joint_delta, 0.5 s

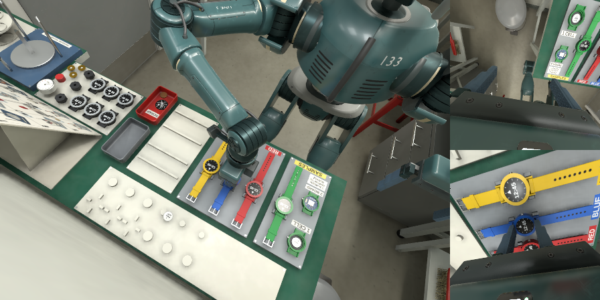R joints 101 35 -105 105 -84 80 -23, 436 -123 28, 1 -1 -100, -100 -3 -1, 38. L joints 105 60 -78 123 -69 107 -113, 341 232 179, 0 0 -100, 0 -100 0, 110. Torso joints 298. Base. Camera 676 -67 622, -44 -17 -88, -51 85 9

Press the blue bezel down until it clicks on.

R503501503502506506500500 L502499501499502502500500 T499 B500500500
